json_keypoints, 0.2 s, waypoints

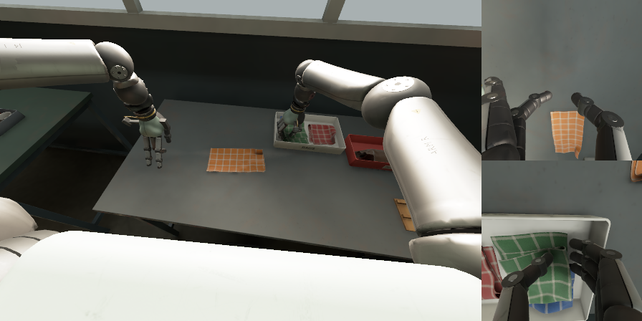R 692 -170 858, 0 6 -100, -4 100 6, 26, tips 0 -23 145, 23 21 146, 0 21 147, -23 21 147. L 501 334 954, 1 0 -100, 100 -4 1, 30, tips 0 25 145, 23 -95 136, 0 -23 147, -23 -102 129. Base. Head 5 56. Camera 127 7 1443, 55 5 -83, 9 -100 0
{"right": {"points": [691.5, -177.6, 977.8, 693.0, -193.3, 856.6, 691.0, -147.4, 859.4], "thumb": [0.0, -22.8, 145.2], "index": [23.0, 20.8, 146.4], "middle": [0.0, 20.9, 146.7], "ring": [-23.0, 20.6, 146.6]}, "left": {"points": [499.8, 334.7, 1074.3, 526.1, 333.3, 954.6, 476.1, 335.5, 954.1], "thumb": [0.0, 24.6, 144.6], "index": [23.0, -95.1, 135.5], "middle": [0.0, -23.2, 146.7], "ring": [-23.0, -102.5, 129.0]}, "base": [0.0, 0.0, 0.000], "head": [0.086, 0.978]}

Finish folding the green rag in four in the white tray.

{"right": {"points": [691.5, -177.1, 973.9, 693.2, -193.0, 852.8, 691.1, -146.6, 855.6], "thumb": [0.0, -22.8, 144.8], "index": [23.0, 20.5, 146.5], "middle": [0.0, 20.8, 146.6]}, "left": {"points": [499.8, 334.7, 1074.4, 526.1, 333.3, 954.6, 475.9, 335.5, 954.1], "thumb": [0.0, 24.8, 144.5], "index": [23.0, -99.6, 131.5], "ring": [-23.0, -102.6, 128.9]}}
